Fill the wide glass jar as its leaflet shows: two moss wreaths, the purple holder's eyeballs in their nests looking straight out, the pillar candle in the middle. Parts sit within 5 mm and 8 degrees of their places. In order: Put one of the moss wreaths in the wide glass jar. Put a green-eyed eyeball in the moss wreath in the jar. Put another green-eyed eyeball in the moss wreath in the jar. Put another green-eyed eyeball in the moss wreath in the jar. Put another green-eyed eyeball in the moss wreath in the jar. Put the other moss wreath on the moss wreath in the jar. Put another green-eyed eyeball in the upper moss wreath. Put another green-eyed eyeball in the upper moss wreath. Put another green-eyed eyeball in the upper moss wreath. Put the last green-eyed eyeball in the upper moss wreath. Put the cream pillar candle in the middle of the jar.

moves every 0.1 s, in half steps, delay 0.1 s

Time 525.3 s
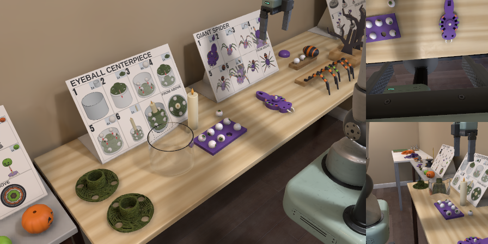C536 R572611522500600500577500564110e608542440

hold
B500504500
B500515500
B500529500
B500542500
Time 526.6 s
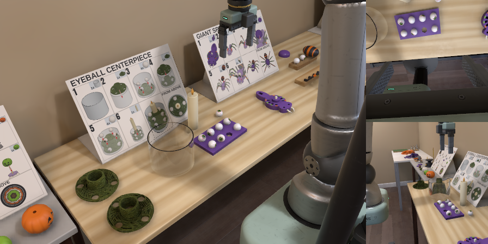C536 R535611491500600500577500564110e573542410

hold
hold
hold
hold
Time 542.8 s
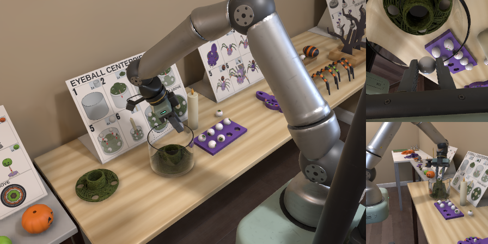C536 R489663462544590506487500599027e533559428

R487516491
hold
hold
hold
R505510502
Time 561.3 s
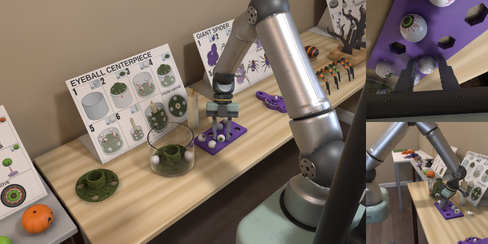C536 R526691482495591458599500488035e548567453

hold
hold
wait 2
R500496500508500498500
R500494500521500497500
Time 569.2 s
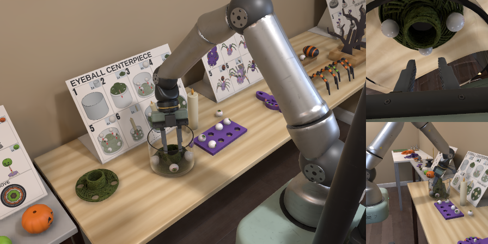C536 R485673451506590458599500513035e534561433

R582438522508470507500
R595456534509456509500
R596474551510448511500
R594488565512442510500
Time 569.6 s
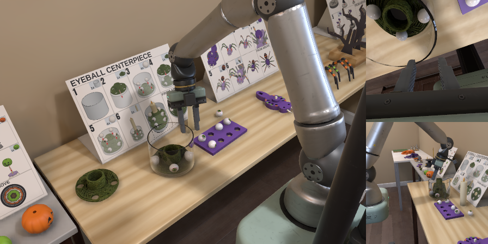C536 R501659457509593464594504534035e548551426

R588504579510440506500
R578518587509440505500
R568532594508440503500
R559540594509440500500
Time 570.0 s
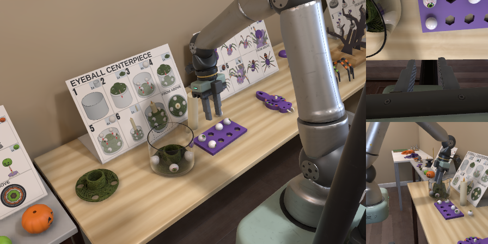C536 R520659473516596477570506571035e554550427

R548554597508438498500
R535564594506440499500
R523572587505452497500
R511574577505466497500
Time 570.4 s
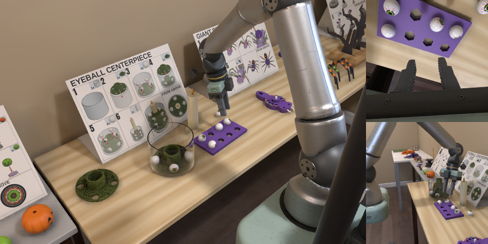C536 R531670494523597490531502595035e553556439

R504560558504480498500
R500540536502492499500
R497520517
hold
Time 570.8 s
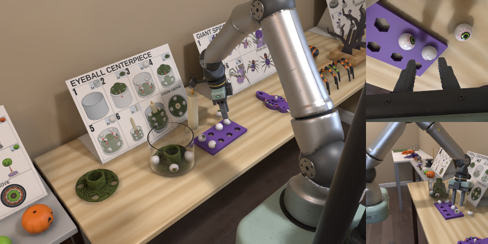C536 R533682507526597496515500599035e549565450

hold
hold
hold
R500506500
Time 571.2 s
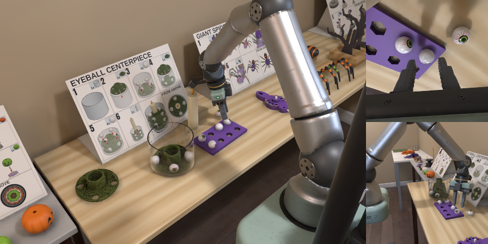C536 R533683507526597497515500599035e549565451

R502512499
R506520499
R506526499
R506526499
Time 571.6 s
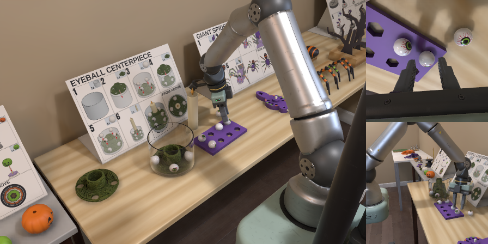C536 R533687507526597497515500599035e549566452

R506520499
R505514497
R502510499
R500506500
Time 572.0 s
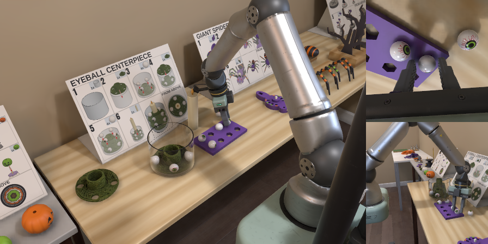C536 R535691507526597496515500599035e548568454

hold
hold
R501498502500500500465
hold
R500500500
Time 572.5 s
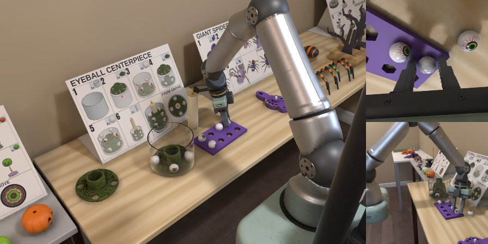C536 R535691507526597496515500599030e548568454

hold
hold
hold
R500494500496494502500
R500486500493486504500
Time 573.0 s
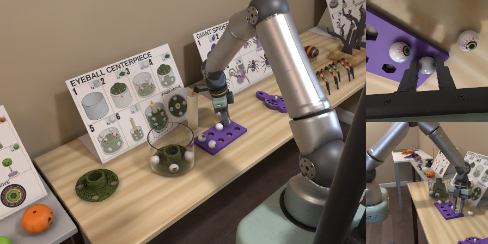C536 R535691507526597496514500599027e548568454

R500480500487474509500
R499478498479460512500
R500482500475446517500
R500488500473438522500
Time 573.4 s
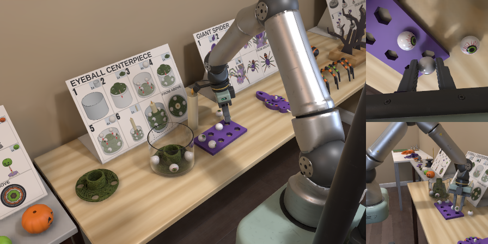C536 R534687507520597490489512599027e554567455

R500494500472434525500
R499498498474432528500
R499500498476430532500e561526534
R502502499476430534500
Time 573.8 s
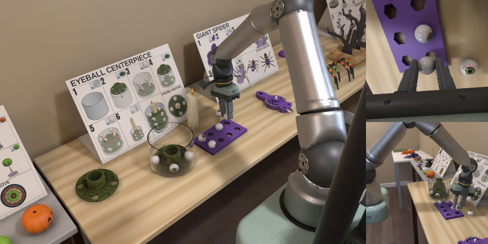C536 R534685507509597478439523576027e565570461

R500504500477432536500
R497506499481434538500
R500512500485444534500
R502516499490454529500
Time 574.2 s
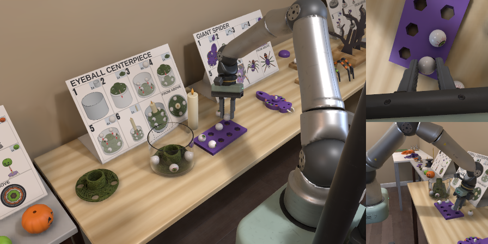C536 R534686507498593465406510533027e577577468

R500520500494472519500
R499522498497488508500
R499518498499496503500
R500510500500498500510
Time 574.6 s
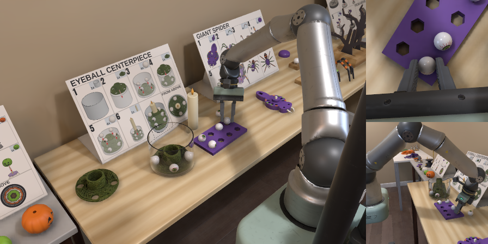C536 R534691506494591460401500515027e583583472

R501504502500500500508
R500502500
hold
hold
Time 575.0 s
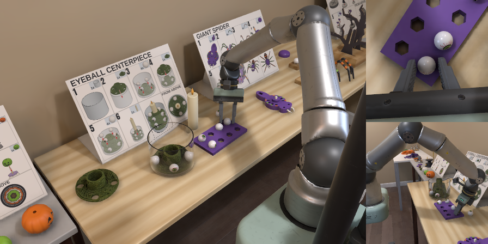C536 R534691506494591460401500515035e583584473

hold
R500498500511500499500
R501494502524500495500
R501490502547502491500
R500492504563504487500
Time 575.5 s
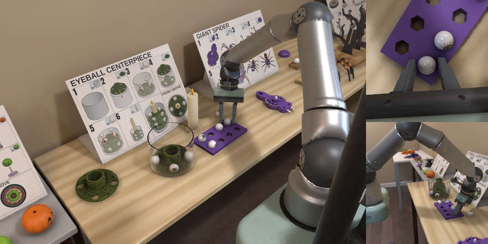C536 R534691507495595468401500515035e582580470

R501492502565504488500
R501496502562502490500
R501496502556502491500e418452433
R498498501545502491500e424472450
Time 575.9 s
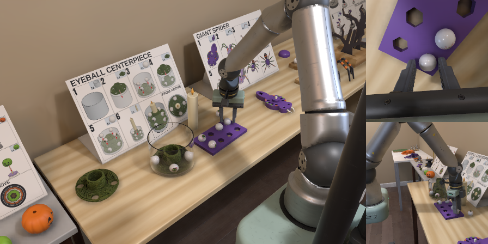C536 R535690507504599514402501518035e569563453

R498504501535500494500
R497504499529500495500
R498504501519502497500
R499504503511502499465
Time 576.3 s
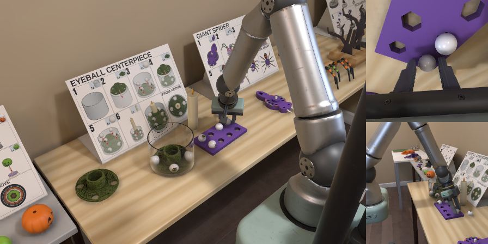C536 R535690507508591541402500518035e551559443

hold
hold
hold
hold
hold
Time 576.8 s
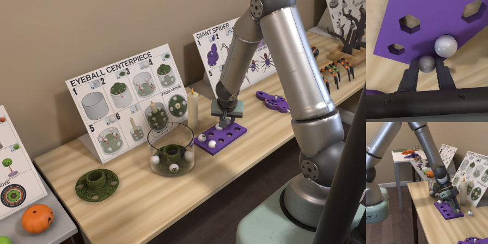C536 R535691507509589545402500519027e547559441

R500492500
R499478498
R496452493500498500500
R489430487500496500500
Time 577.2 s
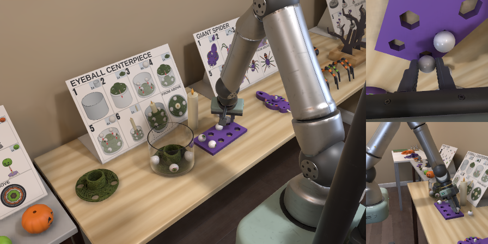C536 R534687507508589545402500519027e548558440

R476412478497492499500
R462406467497488499500
R447414455497488499500
R434426448498488501500
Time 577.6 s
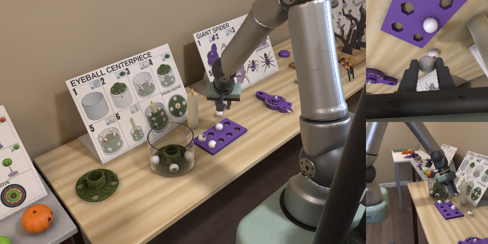C536 R528668501505589545401500512027e559549428

R424442439498486501500
R418456433497486499500
R412472430497486499500
R409488429498486501500
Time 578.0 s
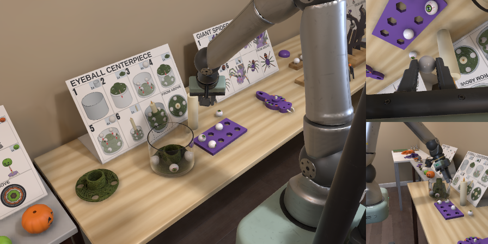C536 R511656487501590544400500502027e562545416

R410504426500486500500
R413518427500488500500
R419534435498488501500
R430544443498488501500
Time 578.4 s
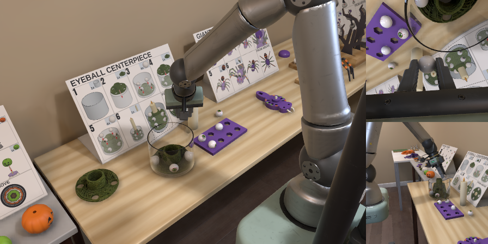C536 R492658471497590544400501492027e556545415

R449542460501490502500
R468530476501494502500
R488516488
R496506497
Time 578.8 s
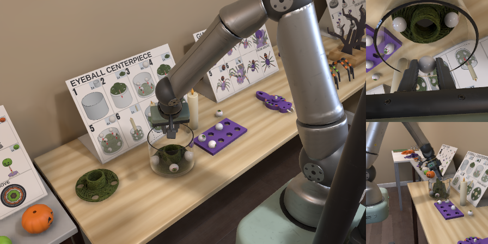C536 R482666463494590544401500486027e547549419

hold
hold
R501510506
R500522513
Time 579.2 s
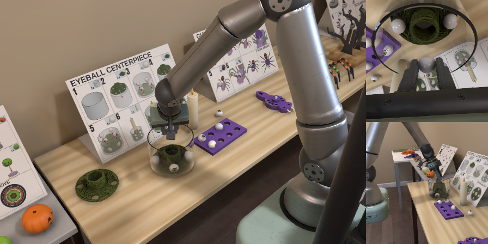C536 R482666463494590543401500486027e546549419

R496538524497500499500
R495552531
R496560533
R496560529e467532538
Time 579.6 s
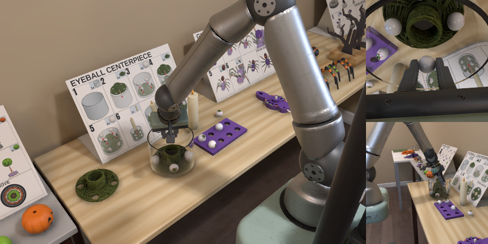C536 R481676469494590542401500486027e541553425

R497552521
R499544512
R499532503
R501522502
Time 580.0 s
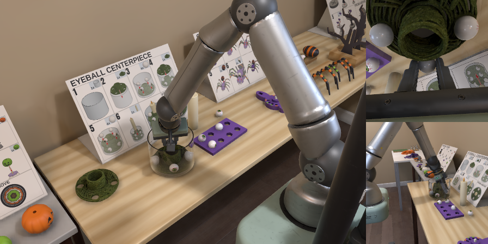C536 R481687473494590542401500486027e535559431

R500514500
R500508500500500500510
R500504500500500500508
R500504500
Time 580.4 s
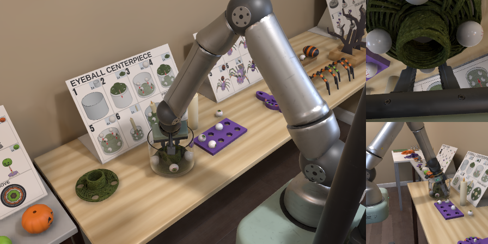C536 R481689473494590543401500486037e532561432

hold
hold
hold
R500494500
R501484497
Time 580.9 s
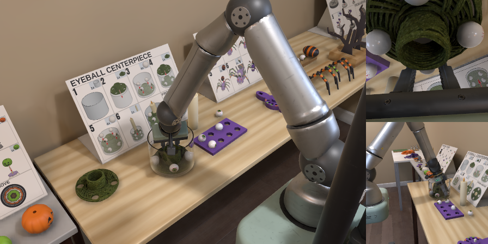C536 R481689473494590543401500486035e532561432

R502464490
R503444483498502501500
R499422471497506504500
R493406463496514506500
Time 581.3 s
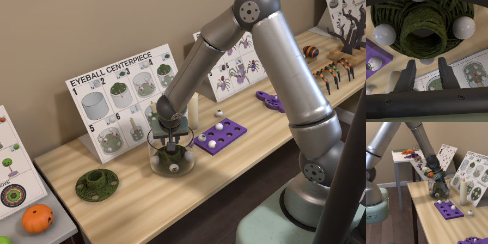C536 R481682471494590542401500486035e537557429

R477410462491534513500
R457424463486554520539
R437444462483570524500
R423460457480580528500
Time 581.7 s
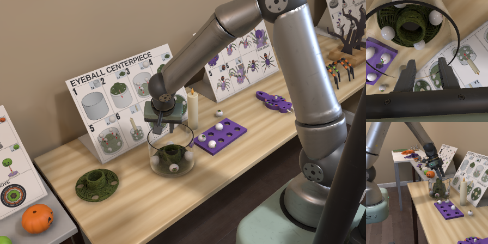C536 R476663463494592538401489511043e546550421

R415478455479582526500
R413488454480584523500
R411502455483584520500
R414512455482584518500
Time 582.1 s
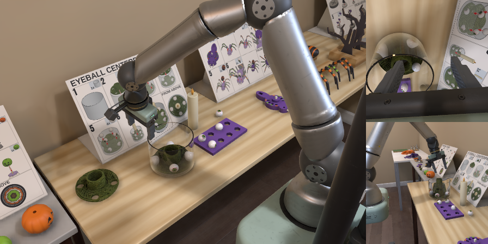C536 R458657453496596526430479568074e537554421

R416524456483584515500
R419534457483586515500
R422546458484586512500
R429554464484586508500
